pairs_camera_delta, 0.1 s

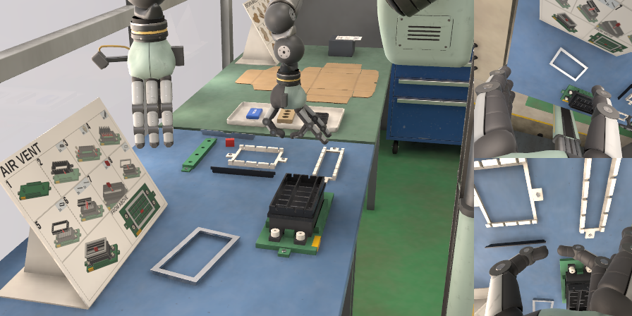R 132 -53 1631, 2 93 38, 96 9 -26, 13, tips 0 -16 129, 23 102 129, 0 14 130, -23 101 131. L -139 -60 1076, 2 93 38, -6 -37 93, 126, tips 0 76 145, 23 -74 147, 0 -74 147, -23 -74 147. Base. Camera 679, -2 -92 -38

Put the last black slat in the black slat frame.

R: position x=-6 y=+2 z=+0 rotation rx=+0.1 ry=+4.5 rz=+1.8 grip=+1 thumb thumb_x=+0 thumb_y=+1 thumb_z=+0 index index_x=+0 index_y=-1 index_z=+0 middle middle_x=+0 middle_y=+0 middle_z=+0 ring ring_x=+0 ring_y=+2 ring_z=-2 | L: position x=+0 y=+0 z=+0 | base forward=+0 left=+0 turn_left=+0.0
